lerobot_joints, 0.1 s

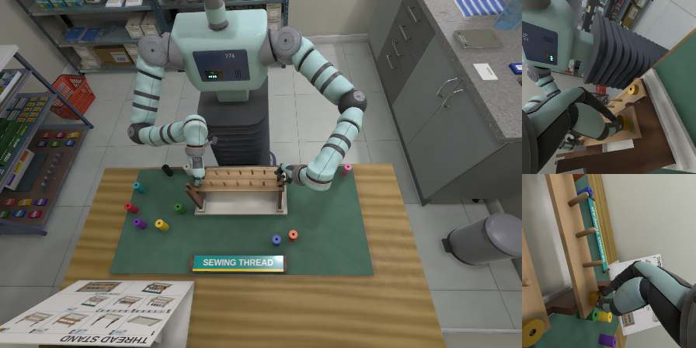R joints 44 29 -48 121 58 -134 84, 446 -104 146, 18 -39 -90, 94 32 5, 1, tips 13 29 105, 13 48 105, 5 37 62. L joints 57 57 -53 82 157 -108 -93, 448 203 148, 17 -40 -90, 88 48 -5, 0, tips 16 -32 104, 13 -50 106, 5 -37 62. Torso joints 328. Base. Camera 830 178 913, -48 -5 -88, -1 100 -5
{"right_j1.pos": 44.3, "right_j2.pos": 28.9, "right_j3.pos": -47.8, "right_j4.pos": 121.0, "right_j5.pos": 58.3, "right_j6.pos": -134.3, "right_j7.pos": 84.3, "right_grip.pos": 1, "right_thumb_x.pos": 12.7, "right_thumb_y.pos": 28.8, "right_thumb_z.pos": 104.7, "right_index_x.pos": 13.4, "right_index_y.pos": 48.1, "right_index_z.pos": 105.1, "right_middle_x.pos": 5.5, "right_middle_y.pos": 37.0, "right_middle_z.pos": 62.0, "left_j1.pos": 57.1, "left_j2.pos": 57.3, "left_j3.pos": -52.8, "left_j4.pos": 82.4, "left_j5.pos": 157.1, "left_j6.pos": -107.8, "left_j7.pos": -92.9, "left_grip.pos": 0, "left_thumb_x.pos": 15.7, "left_thumb_y.pos": -32.1, "left_thumb_z.pos": 103.8, "left_index_x.pos": 13.2, "left_index_y.pos": -49.6, "left_index_z.pos": 105.7, "left_middle_x.pos": 5.4, "left_middle_y.pos": -37.1, "left_middle_z.pos": 62.3, "t1.pos": 328.3, "forward.pos": 0.0, "left.pos": 0.0, "turn_left.pos": 0.0}

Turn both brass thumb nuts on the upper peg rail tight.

{"right_j1.pos": 45.7, "right_j2.pos": 36.4, "right_j3.pos": -49.2, "right_j4.pos": 125.1, "right_j5.pos": 56.7, "right_j6.pos": -118.1, "right_j7.pos": 70.1, "right_grip.pos": 4, "right_thumb_x.pos": 13.7, "right_thumb_y.pos": 29.5, "right_thumb_z.pos": 104.7, "right_index_x.pos": 12.3, "right_index_y.pos": 53.5, "right_index_z.pos": 106.3, "right_middle_x.pos": 5.4, "right_middle_y.pos": 36.2, "right_middle_z.pos": 61.3, "left_j1.pos": 52.6, "left_j2.pos": 61.1, "left_j3.pos": -49.3, "left_j4.pos": 89.4, "left_j5.pos": 150.3, "left_j6.pos": -95.1, "left_j7.pos": -88.3, "left_grip.pos": 8, "left_thumb_x.pos": 19.6, "left_thumb_y.pos": -24.1, "left_thumb_z.pos": 105.8, "left_index_x.pos": 13.2, "left_index_y.pos": -49.6, "left_index_z.pos": 105.7, "left_middle_x.pos": 5.4, "left_middle_y.pos": -37.0, "left_middle_z.pos": 61.8, "t1.pos": 328.2, "forward.pos": 0.0, "left.pos": 0.0, "turn_left.pos": 0.0}
